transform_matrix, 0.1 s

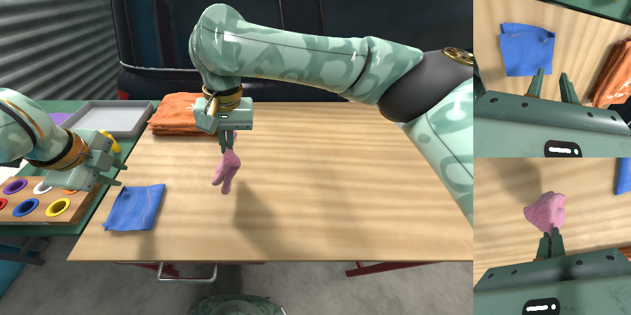R 469 24 977, 0 -1 -100, 0 100 -1, 4. L 421 292 933, 31 0 -95, 95 -9 31, 30. Base. Head 0 49. Camera 197 0 1252, 66 0 -75, 0 -100 0
right matrix: -1.000 0.004 -0.002 0.469 0.004 1.000 -0.005 0.024 0.001 -0.005 -1.000 0.977; gripper: 0.004
left matrix: 0.084 0.947 0.311 0.421 0.996 -0.089 0.001 0.292 0.028 0.310 -0.950 0.933; gripper: 0.030
base: 0.000 0.000 0.000
head: 0.000 0.850

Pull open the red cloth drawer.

right matrix: -1.000 0.004 -0.001 0.470 0.004 1.000 -0.005 0.024 0.001 -0.005 -1.000 0.976; gripper: 0.001
base: -0.010 0.000 0.000
head: 0.000 0.848
